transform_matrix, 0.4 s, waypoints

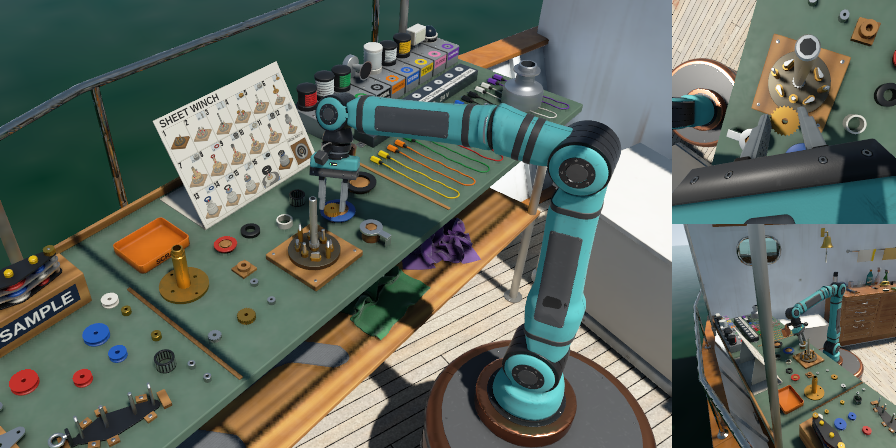R 504 310 125, -26 26 -93, 72 70 0, 38. Base. Camera -586 1054 1168, 63 -44 -64, -57 -82 0
matrix: -0.649 0.715 -0.261 0.504 0.665 0.699 0.263 0.310 0.371 -0.003 -0.929 0.125; gripper: 0.038
base: 0.000 0.000 0.000

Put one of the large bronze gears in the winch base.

matrix: -0.638 0.725 -0.261 0.499 0.672 0.689 0.271 0.335 0.376 -0.002 -0.927 0.118; gripper: 0.028
